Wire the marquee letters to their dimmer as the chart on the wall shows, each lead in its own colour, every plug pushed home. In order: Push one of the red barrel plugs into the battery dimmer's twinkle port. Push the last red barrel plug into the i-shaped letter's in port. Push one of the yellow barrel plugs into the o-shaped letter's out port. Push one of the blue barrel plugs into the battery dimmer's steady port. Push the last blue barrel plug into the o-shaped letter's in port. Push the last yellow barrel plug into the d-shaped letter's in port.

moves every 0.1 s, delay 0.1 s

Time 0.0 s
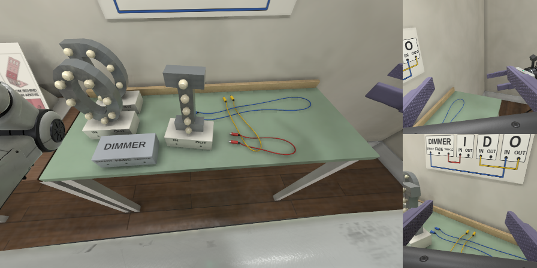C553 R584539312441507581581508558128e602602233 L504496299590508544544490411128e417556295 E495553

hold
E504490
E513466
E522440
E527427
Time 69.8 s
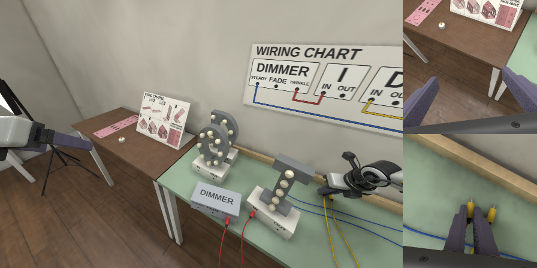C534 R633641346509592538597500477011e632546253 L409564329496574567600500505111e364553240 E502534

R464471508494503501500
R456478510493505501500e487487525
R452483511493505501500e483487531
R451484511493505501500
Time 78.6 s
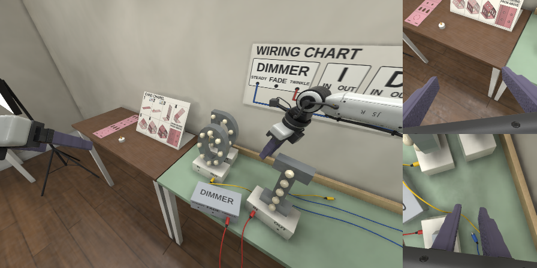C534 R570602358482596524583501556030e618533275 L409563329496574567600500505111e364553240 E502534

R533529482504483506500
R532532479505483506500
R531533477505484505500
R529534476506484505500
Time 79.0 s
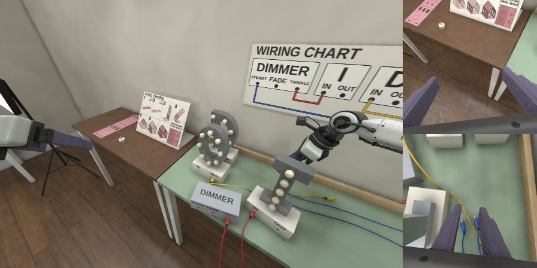C534 R582613351469592523568504574030e626540265 L409563329497574567600500505111e364553240 E502534

R526534476506485506500
R523532477506486505500
R518525482505489504500
R512516488503493503500
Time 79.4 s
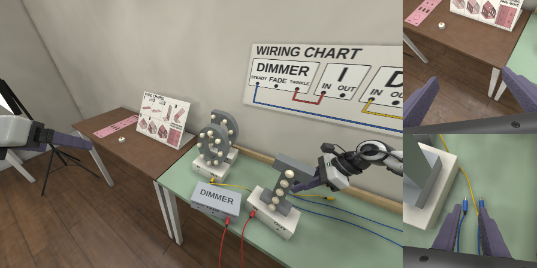C534 R594628341457587523549501587030e632547254 L409563329496574567600500505111e364553240 E502534

R506508494
R501502498500499500500
hold
hold
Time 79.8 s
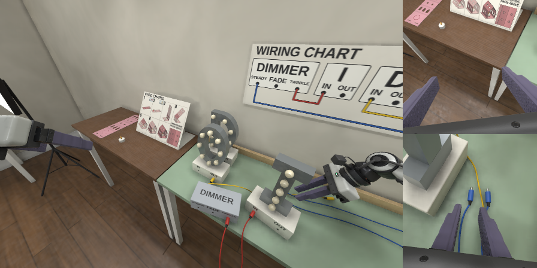C534 R597632337453585522543500590030e633549251 L409563329496574567600500505111e364553240 E502534

hold
R494507502
R488514503500499500500
R484520504
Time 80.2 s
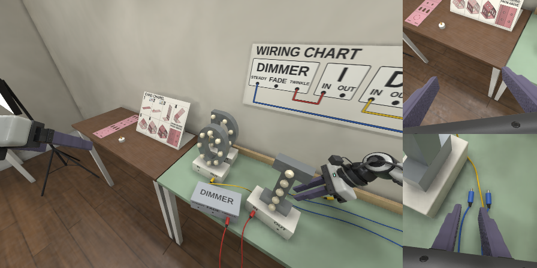C534 R595635338453585522542500591030e632550253 L409563329496574567600500505111e364553240 E502534

R482522505
R484521504e494505511
R487519504
R491514504
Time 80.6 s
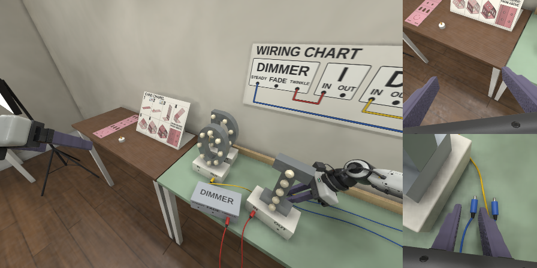C534 R588644340453585522542500591030e629553259 L409563329496574567600500505111e364553240 E502534

R494511502
R497505501
hold
hold
R500501500500500500469
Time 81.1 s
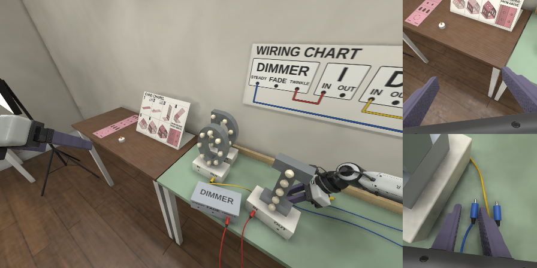C534 R586647341453585522542500591030e628554260 L409563329496574567600500505111e364553240 E502534

hold
hold
hold
hold
hold
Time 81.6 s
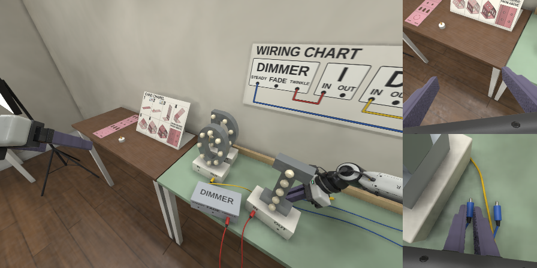C534 R586647341453585522542500591012e628555260 L409563329496574567600500505111e364553240 E502534

R500494501
R499482502
R497468504500499499500
R494457505499499499500
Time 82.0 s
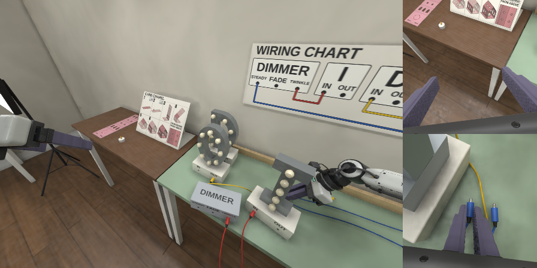C534 R585639341453586522542500591011e629551259 L409563329496574567600500505111e364553240 E502534

R491451507
R489449509498501500500
R486450511498503500500e498482506
R481452513499507500500e496480506
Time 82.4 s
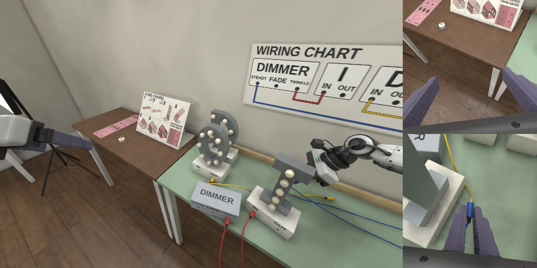C534 R581617345454586521544501590011e629544260 L409563329496574567600500505111e364553240 E502534

R477455515500510499500
R473457517500513499500
R470460517500516500500
R469465516500517500500
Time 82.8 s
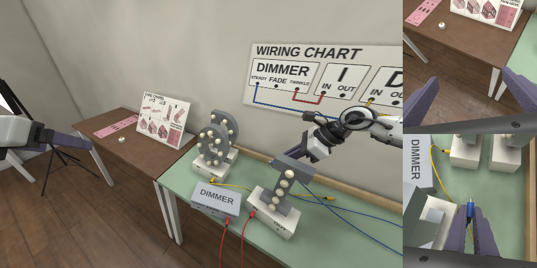C534 R569598352460587529561501579011e627536264 L409563329496574567600500505111e364553240 E502534

R467473512500518500500
R465482506500519500500
R463494498501519500500e487483513
R460505490501518500500
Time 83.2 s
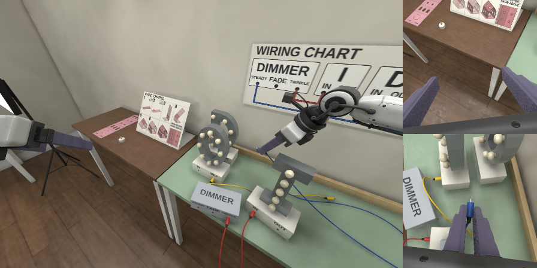C534 R554590355471587539580500560011e621529270 L409563329496574567600500505111e364553240 E502534

R460515483500517500500
R462523477500516501500
R464527475500516501500
R465528474500515501500
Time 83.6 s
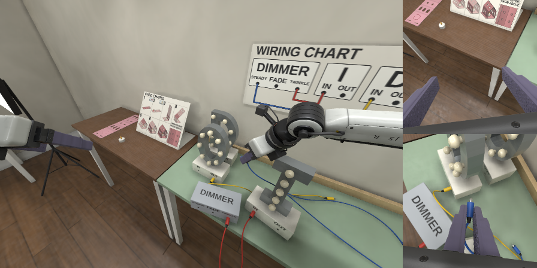C534 R537599346482587546592499538011e614527278 L409563329496574567600500505111e364553240 E502534

R464527475500515500500
R464528475500515500500
R464528475500515500500e455510530
R464528475500515501500e449514528
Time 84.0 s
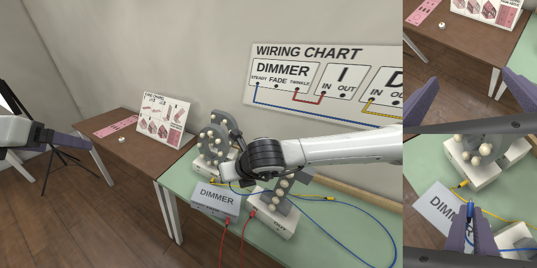C534 R523610336491587549598499520011e602529288 L409563329496574567600500505111e364553240 E502534

R464527474500515501500e448518524
R464527474500515500500
R465528476501515500500
R465529477501515500500
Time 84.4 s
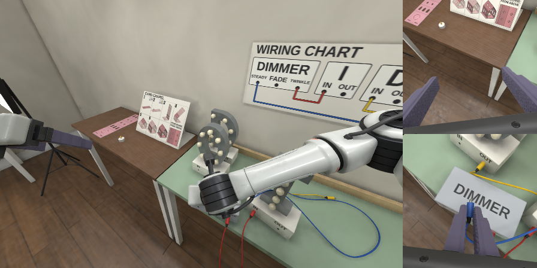C534 R505623324504586551600499494011e572539300 L409562329496574567600500505111e364551240 E502534

R469533481500516500500
R475535488501516501500
R485532496501513501500
R496524504501509501500
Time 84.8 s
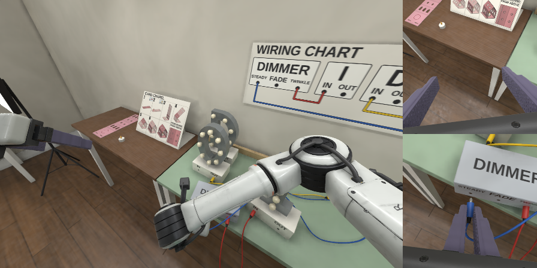C534 R495636318515586549596499473011e555550301 L409562329496574567600500505111e364551240 E502534

R501515506501505501500
R501506504
R500501501500500500500
hold
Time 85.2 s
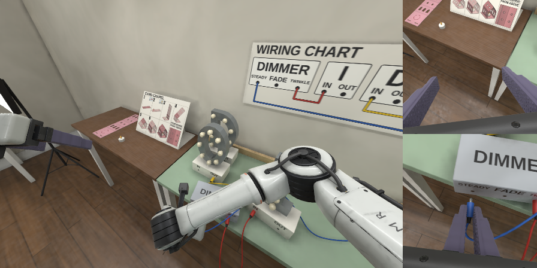C534 R495641320517585549594500467012e552556299 L409562329496574567600500505111e364551240 E502534

hold
R502500503501501499500
R503500506502501499500
R502500506
R502500506e500496500
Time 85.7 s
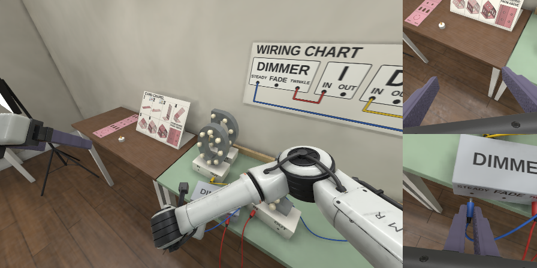C534 R495641321519584550594500466012e551556299 L409562329496574567600500505111e364551240 E502534

R502500506
R502500505
R502500506
R503500508
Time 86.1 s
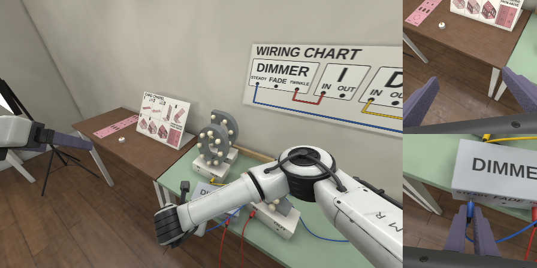C534 R496642324519584551594500466011e552556300 L409563329496574567600500505111e364553240 E502534

R504500510
R504500511501501500500
R504500512
R504500510
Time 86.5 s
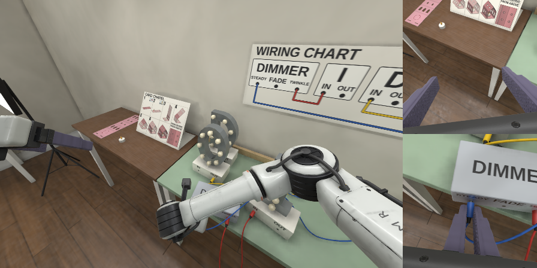C534 R497642326518585550594500466011e553555300 L409563329496574567600500505111e364553240 E502534

R504500508501501499500
hold
hold
hold
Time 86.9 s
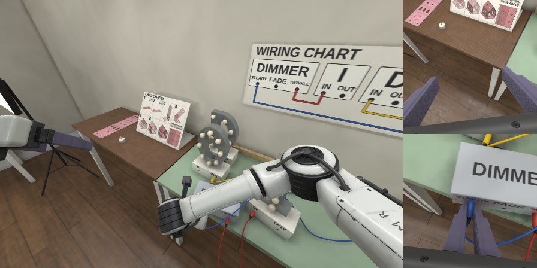C534 R497642327519585549594500465011e553555300 L409563329496574567600500505111e364553240 E502534

R504500507502502500500
R505499509502503500500
R506499510501504499500
R506499511501505499500
